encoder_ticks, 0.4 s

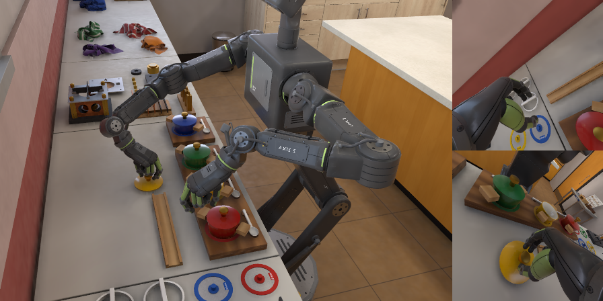R joints 69 9 -87 44 108 -94 -121, 474 -65 44, -1 0 -100, -89 45 1, 33, tips 15 23 124, 24 71 125, 6 71 125, -10 40 66, -21 39 59. L joints 29 92 -32 135 61 -61 51, 385 337 228, -1 0 -100, -100 1 1, 42, tips 15 -18 124, 24 -75 125, 6 -76 125, -10 -40 66, -21 -39 60. Torso joints 455. Base. Camera 599 1097 936, -28 -78 -56, -95 31 4
2830,2153,1062,2550,3277,982,674,33,15,23,124,24,71,125,6,71,125,-10,40,66,-21,39,59,2375,3100,1686,3580,2745,1355,2632,42,15,-18,124,24,-75,125,6,-76,125,-10,-40,66,-21,-39,60,455,0,0,2048

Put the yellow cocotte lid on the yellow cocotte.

2839,2107,1045,2486,3252,927,564,34,15,23,124,24,71,125,6,71,125,-10,41,66,-21,39,59,2375,3099,1687,3581,2745,1352,2632,42,15,-18,124,24,-76,125,6,-76,125,-10,-40,66,-21,-39,59,455,0,0,2048
